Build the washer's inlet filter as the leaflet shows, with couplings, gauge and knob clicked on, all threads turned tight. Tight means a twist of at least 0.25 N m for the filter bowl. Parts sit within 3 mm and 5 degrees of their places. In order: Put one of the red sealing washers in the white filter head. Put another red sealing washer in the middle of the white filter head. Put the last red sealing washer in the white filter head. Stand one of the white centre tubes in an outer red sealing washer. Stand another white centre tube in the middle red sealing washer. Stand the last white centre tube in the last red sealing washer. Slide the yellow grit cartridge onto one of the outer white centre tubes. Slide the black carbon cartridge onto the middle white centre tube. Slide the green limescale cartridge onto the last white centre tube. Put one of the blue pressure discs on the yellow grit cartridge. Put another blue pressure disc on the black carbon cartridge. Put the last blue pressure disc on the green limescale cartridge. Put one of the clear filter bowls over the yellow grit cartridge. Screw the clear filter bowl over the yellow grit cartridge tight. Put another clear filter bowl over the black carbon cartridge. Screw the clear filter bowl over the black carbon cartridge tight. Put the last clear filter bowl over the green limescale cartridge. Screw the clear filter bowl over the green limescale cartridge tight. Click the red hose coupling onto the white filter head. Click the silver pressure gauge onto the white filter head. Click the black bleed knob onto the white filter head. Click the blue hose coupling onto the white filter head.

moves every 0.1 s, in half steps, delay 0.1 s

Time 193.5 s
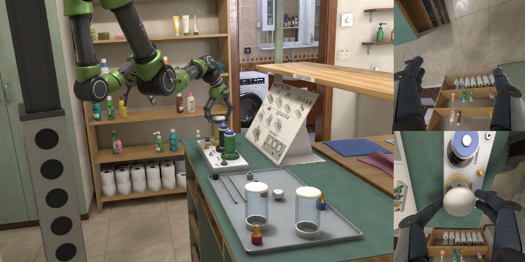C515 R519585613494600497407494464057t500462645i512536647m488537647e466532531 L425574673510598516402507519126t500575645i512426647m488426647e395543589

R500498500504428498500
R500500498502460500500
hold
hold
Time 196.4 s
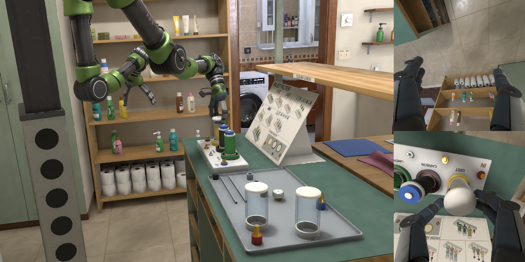C515 R520585612498600504456495590054t500464645i512535647m488535647e475517549 L425574673510598516402507519126t500575645i512426647m488426647e395543589

R498498498500366500500
R498498496500362500500
R498498498500360498500
R500498498502360498500
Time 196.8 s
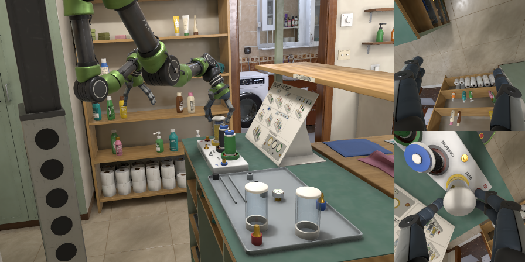C515 R519585613494600502410494544057t500463645i512536647m488536647e469525541 L425574673510598516402507519126t500575645i512426647m488426647e395543589

R500498498502360498500
R500498498502362498500
R500498498502368498500
R500498498502394498500
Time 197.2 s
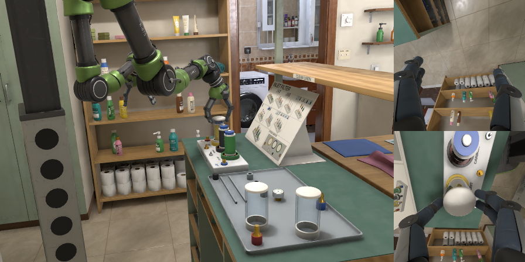C515 R519585613494600497407494464057t500462645i512536647m488536647e466532531 L425574673510598516402507519126t500575645i512426647m488426647e395543589

R500498498504426498500
R498500498502460500500
hold
R500498498
